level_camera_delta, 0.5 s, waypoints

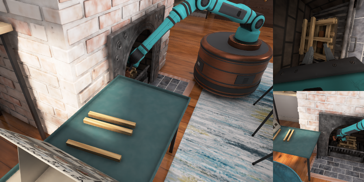R -44 770 1351, -31 73 61, 89 45 -8, 35. Base. Camera 1100, 2 60 80, 100 -3 0

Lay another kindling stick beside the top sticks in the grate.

R551450434502465473498 B500500500
